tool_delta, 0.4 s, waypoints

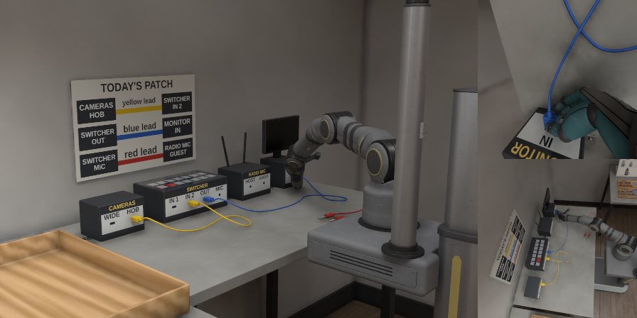R 214 477 2050, 4 3 100, 2 100 -3, 6, tips 14 30 104, 21 49 106, 7 49 105. Base. Camera 522, 0 20 98, 100 0 0

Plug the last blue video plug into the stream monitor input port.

R503500498500500500494t501519493i497489496m498489495 B500500500
